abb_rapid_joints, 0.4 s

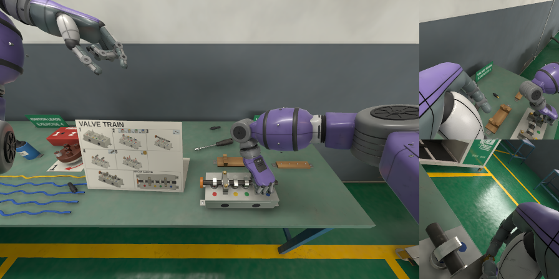R joints 98 30 -110 89 106 -102 -150, 371 -176 109, -5 -2 -100, -88 -47 5, 0, tips 18 35 106, 19 56 108, 7 43 70, -10 40 62. L joints 90 41 -20 73 102 -111 13, 461 224 488, -40 -49 -77, -77 64 0, 25, tips 15 -19 125, 15 -75 125, 6 -43 74, -10 -40 66. Torso joints 514. Base. Head 0 42. Camera 116 0 576, 74 0 -67, 0 -100 0
T_ROB_R: MoveAbsJ [98.0,30.1,-109.7,88.6,105.9,-102.0,-150.2], vmax, fine, tool0;
T_ROB_R: g_MoveTo 0.0;
T_ROB_R: Set_thumb [17.7,35.5,105.6];
T_ROB_R: Set_index [19.2,56.2,108.2];
T_ROB_R: Set_middle [6.6,43.3,70.5];
T_ROB_R: Set_ring [-10.0,40.4,62.1];
T_ROB_L: MoveAbsJ [90.3,40.7,-19.8,72.7,102.3,-110.6,12.9], vmax, fine, tool0;
T_ROB_L: g_MoveTo 25.0;
T_ROB_L: Set_thumb [14.9,-19.0,124.9];
T_ROB_L: Set_index [14.7,-74.7,125.5];
T_ROB_L: Set_middle [6.4,-43.3,74.4];
T_ROB_L: Set_ring [-9.9,-40.2,65.8];
Set_torso [513.8];
Set_base [0.0,0.0,0.0];
Set_head [-0.1,42.3];

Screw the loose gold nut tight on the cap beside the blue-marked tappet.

T_ROB_R: MoveAbsJ [95.6,36.4,-105.6,83.9,117.0,-94.5,-130.7], vmax, fine, tool0;
T_ROB_R: g_MoveTo 0.5;
T_ROB_R: Set_thumb [18.6,43.2,102.4];
T_ROB_R: Set_index [20.5,45.4,102.5];
T_ROB_R: Set_middle [6.6,43.3,66.4];
T_ROB_R: Set_ring [-10.0,40.8,58.1];
T_ROB_L: MoveAbsJ [90.4,40.7,-19.8,72.7,102.3,-110.6,13.0], vmax, fine, tool0;
T_ROB_L: g_MoveTo 24.9;
T_ROB_L: Set_thumb [15.0,-19.0,124.9];
T_ROB_L: Set_index [14.6,-74.5,125.4];
T_ROB_L: Set_middle [6.3,-43.4,74.6];
Set_base [0.1,0.1,0.0];
